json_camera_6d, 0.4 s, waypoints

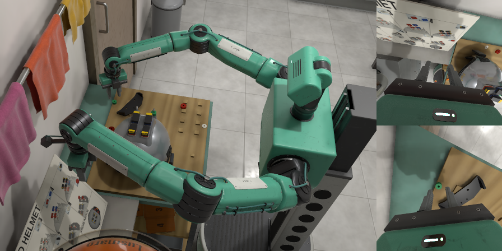R -328 -136 1769, -9 65 75, 89 -28 35, 33. L -314 137 1217, -9 65 76, 11 -75 65, 45. Base. Camera 1350, 10 -65 -75
{"right": {"position": [-0.328, -0.136, 1.769], "rotation": [-0.443, -0.703, 0.556, 0.892, -0.283, 0.353], "gripper": 0.033}, "left": {"position": [-0.314, 0.137, 1.217], "rotation": [-0.990, -0.143, 0.002, 0.109, -0.748, 0.655], "gripper": 0.045}, "base": [0.000, 0.000, 0.000]}

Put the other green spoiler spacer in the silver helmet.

{"right": {"position": [-0.333, -0.114, 1.797], "rotation": [-0.433, -0.709, 0.557, 0.897, -0.277, 0.345], "gripper": 0.033}, "left": {"position": [-0.314, 0.137, 1.217], "rotation": [-0.990, -0.143, 0.002, 0.109, -0.748, 0.655], "gripper": 0.045}, "base": [0.000, 0.000, 0.000]}
